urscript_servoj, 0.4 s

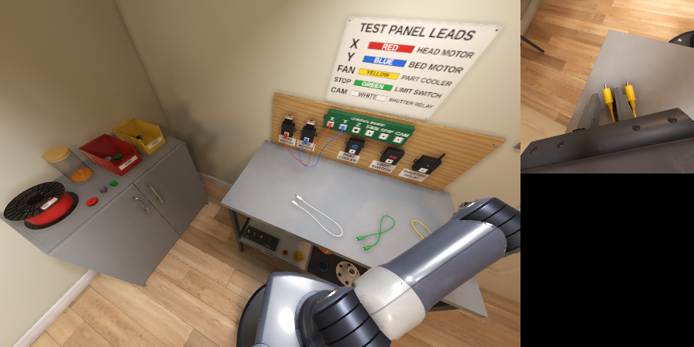R joints 48 75 44 -35 75 120, 358 -520 819, -52 -24 -82, -42 91 0, 26. Torso joints 514. Base. Camera 17 171 1537, 64 16 -75, 25 -97 0
servoj([0.8443, 1.3089, 0.7676, -0.6026, 1.3177, 2.0921])
rq_move(195)
set_torso([0.514])
set_base([0.000, 0.000, 0.0000])

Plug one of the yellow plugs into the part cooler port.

servoj([0.8451, 1.3217, 0.7571, -0.6042, 1.3198, 2.0928])
rq_move(255)
set_base([0.000, 0.000, 0.0001])
